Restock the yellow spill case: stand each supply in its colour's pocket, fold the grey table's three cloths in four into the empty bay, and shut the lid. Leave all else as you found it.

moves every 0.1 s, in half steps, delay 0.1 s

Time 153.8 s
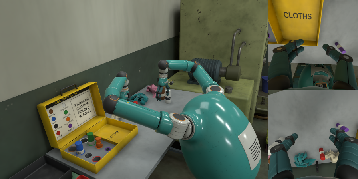C522 R543652605499600500433500425091t500446646i512554647m488554647e610612638 L480656558505600497553500585052t500535645i512466646m488466647e466607488

R532496531t500505500i500496500m500496500 L562500543502500503500
R531496529t500500499i500499499m500499499e541496501 L562498543
R531498529t500504500i500497500m500497500e543496499 L563498544501500502500
R531498529t500510500i500492500m500492500 L562500543502500503500t500499500m500501500
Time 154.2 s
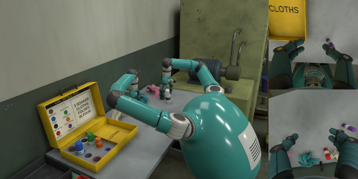C522 R550651612500600500433500425086t500449646i512551647m488551647e619612638 L494655567503600498553500585051t500535645i512467646m488467647e470605500

R532498531t500501500i500498500m500498500 L562502543504500505500m500501500
R531496529t500507500i500493500m500493500 L561502541e530486550
R525496526t500496500i500502500m500502500 L549514533501500502500i500501500
R522498521t500496500i500501500m500501500 L530526522
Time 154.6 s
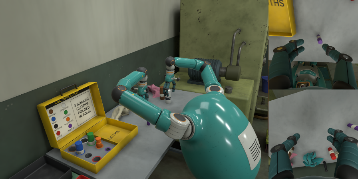C522 R557650618500600500433500426074t500455646i512546647m488546647e628612638 L508656577500600500553500585050t500534645i512467646m488467647e476603511

R514500514t500496500 L514530512t500499500
R509498508 L505522503
R504498505 L503512500
R501500502 L500504500
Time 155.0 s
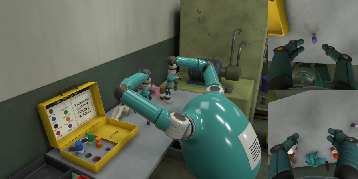C522 R560650621500600500433500425080t500451646i512547647m488547647e631613638 L511661579500600500553500585049t500533645i512467646m488467647e476605513

hold
hold
L501504502t500498500i500502500m500502500
L502510503t500494499i500504499m500505499
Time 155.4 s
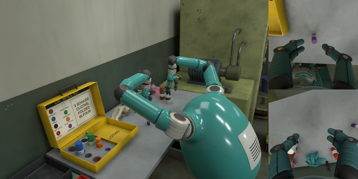C522 R560650621500600500433500425080t500451646i512547647m488547647e630613638 L511662579500600500553500585048t500533645i512468646m488468647e476606513

L504516502t500497500i500502500m500502500
L507522502t500493499i500506499m500506499
L508528504t500499500i500501500m500501500
L505530503t500494499i500504500m500505500
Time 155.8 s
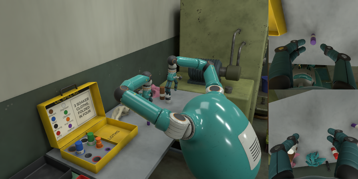C522 R560650621500600500433500426080t500451646i512547647m488547647e630613638 L512667580500600500553500585037t500527645i512472646m488473646e476608514

L502532503t500502501i500500501m500500501
L501534502t500501501i500501501m500501501
L500528500
L500522500t500499500m500501500
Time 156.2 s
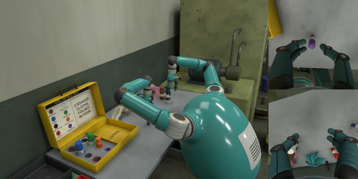C522 R560650621500600500433500425080t500451646i512547647m488547647e630613638 L513673580500600500553500585037t500527646i512473647m488474647e475611515

L500516500t500499500i500501500
L500512500t500500499
Lt500501500
hold
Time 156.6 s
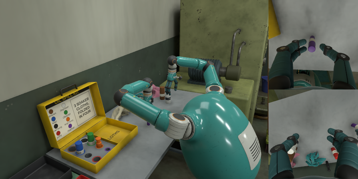C522 R560650621500600500433500425080t500451646i512547647m488547647e630613638 L513676580500600500553500585036t500527645i512474647m488474647e475613516

hold
Lt500495500i500505500m500505500
Lt500495500
Lt500495500i500505500m500505500
Lt500495500i500506500m500506500
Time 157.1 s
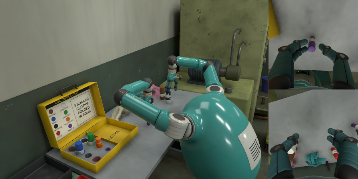C522 R560650621500600500433500426080t500451646i512547647m488547647e630613638 L513676580500600500553500585027t500523645i512478647m488478647e475613516

Lt500495500i500505500m500505500
Lt500495500i500506500m500506500
Lt500495500i500506500m500506500
Lt500495500i500506500m500506500
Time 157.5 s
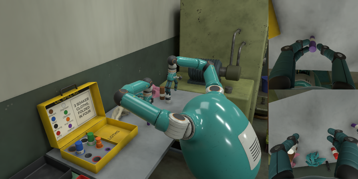C522 R560650621500600500433500426080t500451646i512547647m488547647e630613638 L512676580500600500553500585015t500517645i512485647m488485647e475613516

Lt500500501i500506500m500501500
Lt500501500i500506500
Lt500496499i500502499m500504499
Lt500490497i500504498m500508498
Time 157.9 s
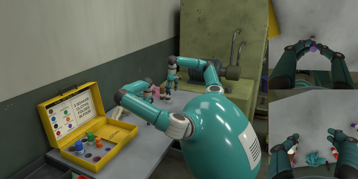C522 R560650621500600500433500426080t500451646i512547647m488547647e630613638 L512676580500600500553500585013t500517646i512489647m488486647e475613516

Lt500488495i500505497m500509497
Li500506497
Lt500490496i500507497m500510496
hold
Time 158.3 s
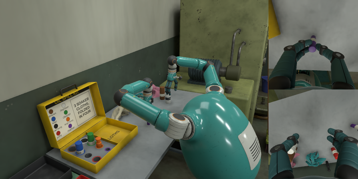C522 R560650621500600500433500426080t500451646i512547647m488547647e630613638 L512676580500600500553500585010t500514645i512489646m488486647e475613516

hold
L500488500
L502474499
L502458499
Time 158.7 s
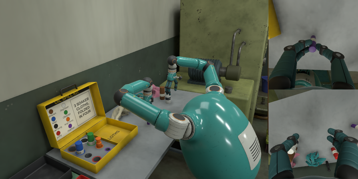C522 R560650621500600500433500426080t500451646i512547647m488547647e630613638 L513673580500600500553500585010t500515645i512489646m488486647e475611515

L499446498
L494436492e506464485
L485434481
L471448464
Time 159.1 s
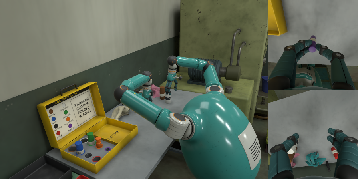C522 R560650621500600500433500426080t500451646i512547647m488547647e630613638 L510659577500600500553500585010t500515645i512489646m488486647e476605512

L459468448
R500500500 L453486440
L452496439
L453500440
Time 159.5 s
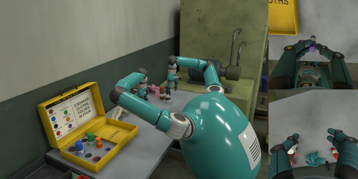C522 R560650621500600500433500426080t500451646i512547647m488547647e631613638 L501656566500600500553500585010t500515645i512489646m488486647e470604498

L453500440
L452500439e484502428
L449500438e487502426
L452500439e490506426
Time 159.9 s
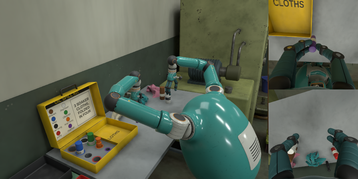C522 R560650621500600500433500425080t500451646i512547647m488547647e631613638 L490656552500600500553500585010t500515645i512489646m488486647e466605482

L452500439
L452500439
L450498440
L452500439
